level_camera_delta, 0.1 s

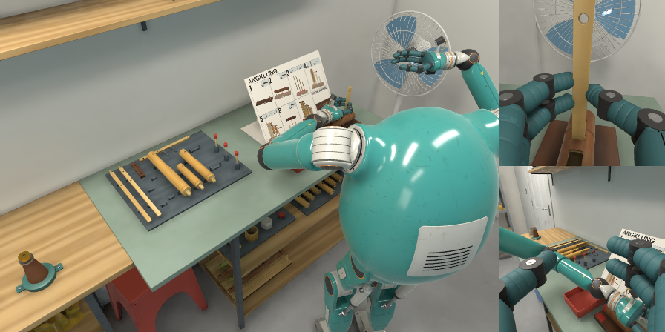R 499 565 1158, -100 -1 -7, -7 -1 100, 46, tips 0 -32 145, 12 31 146, -12 31 146. L 400 844 1353, 71 7 70, 70 1 -71, 7, tips 0 11 144, 12 -13 146, -12 -13 146. Base. Camera 961, -1 66 75, 100 2 0

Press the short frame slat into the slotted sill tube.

R500499501500500500501t500500500i500500500m500500500 L499503500499500501493t500485493i500512495m500512495
